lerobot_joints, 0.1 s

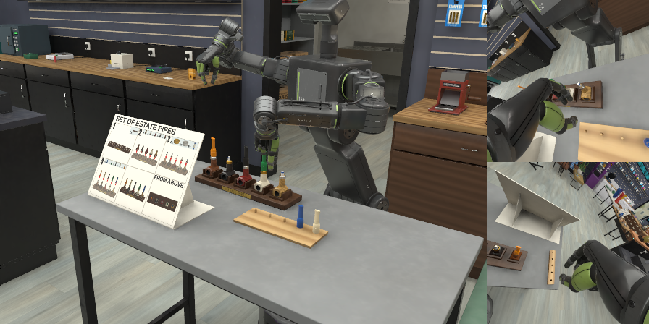R joints 110 73 -70 128 -92 96 -126, 382 -277 353, 0 0 -100, 100 0 0, 6, tips 15 32 124, 15 62 125, 7 44 74, -10 40 66, -21 39 59. L joints 84 47 -82 84 123 -95 -91, 438 206 167, -1 -1 -100, 65 76 -2, 33, tips 15 -23 124, 24 -71 125, 6 -71 125, -10 -40 66, -21 -39 59. Torso joints 472. Base. Camera 1250 1250 642, -53 -78 -34, -83 56 1
{"right_j1.pos": 109.6, "right_j2.pos": 72.6, "right_j3.pos": -70.0, "right_j4.pos": 128.0, "right_j5.pos": -92.0, "right_j6.pos": 95.9, "right_j7.pos": -125.7, "right_grip.pos": 6, "right_thumb_x.pos": 15.4, "right_thumb_y.pos": 32.0, "right_thumb_z.pos": 124.1, "right_index_x.pos": 15.3, "right_index_y.pos": 62.3, "right_index_z.pos": 125.3, "right_middle_x.pos": 6.6, "right_middle_y.pos": 43.7, "right_middle_z.pos": 74.2, "right_ring_x.pos": -9.6, "right_ring_y.pos": 39.8, "right_ring_z.pos": 66.1, "right_little_x.pos": -21.2, "right_little_y.pos": 39.3, "right_little_z.pos": 59.3, "left_j1.pos": 83.8, "left_j2.pos": 46.7, "left_j3.pos": -81.8, "left_j4.pos": 83.8, "left_j5.pos": 123.3, "left_j6.pos": -95.1, "left_j7.pos": -91.4, "left_grip.pos": 34, "left_thumb_x.pos": 14.7, "left_thumb_y.pos": -22.9, "left_thumb_z.pos": 124.3, "left_index_x.pos": 23.6, "left_index_y.pos": -70.8, "left_index_z.pos": 125.5, "left_middle_x.pos": 6.1, "left_middle_y.pos": -71.1, "left_middle_z.pos": 125.1, "left_ring_x.pos": -9.9, "left_ring_y.pos": -40.0, "left_ring_z.pos": 66.0, "left_little_x.pos": -21.0, "left_little_y.pos": -39.4, "left_little_z.pos": 59.3, "t1.pos": 471.6, "forward.pos": 0.0, "left.pos": 0.0, "turn_left.pos": 0.0}

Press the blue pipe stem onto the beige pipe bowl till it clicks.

{"right_j1.pos": 110.2, "right_j2.pos": 72.2, "right_j3.pos": -69.7, "right_j4.pos": 127.3, "right_j5.pos": -91.5, "right_j6.pos": 96.6, "right_j7.pos": -125.8, "right_grip.pos": 6, "right_thumb_x.pos": 15.4, "right_thumb_y.pos": 31.5, "right_thumb_z.pos": 124.0, "right_index_x.pos": 15.3, "right_index_y.pos": 62.5, "right_index_z.pos": 125.5, "right_middle_x.pos": 6.5, "right_middle_y.pos": 43.8, "right_middle_z.pos": 74.4, "right_ring_x.pos": -9.7, "right_ring_y.pos": 39.7, "right_ring_z.pos": 66.0, "right_little_x.pos": -21.4, "right_little_y.pos": 39.7, "right_little_z.pos": 58.9, "left_j1.pos": 84.7, "left_j2.pos": 51.6, "left_j3.pos": -85.2, "left_j4.pos": 81.7, "left_j5.pos": 123.5, "left_j6.pos": -96.7, "left_j7.pos": -98.4, "left_grip.pos": 34, "left_thumb_x.pos": 14.8, "left_thumb_y.pos": -22.8, "left_thumb_z.pos": 124.3, "left_index_x.pos": 23.6, "left_index_y.pos": -70.5, "left_index_z.pos": 125.4, "left_middle_x.pos": 6.1, "left_middle_y.pos": -71.1, "left_middle_z.pos": 125.1, "left_ring_x.pos": -9.9, "left_ring_y.pos": -40.4, "left_ring_z.pos": 65.6, "left_little_x.pos": -20.7, "left_little_y.pos": -39.5, "left_little_z.pos": 59.4, "t1.pos": 466.5, "forward.pos": 0.0, "left.pos": -0.2, "turn_left.pos": 0.0}
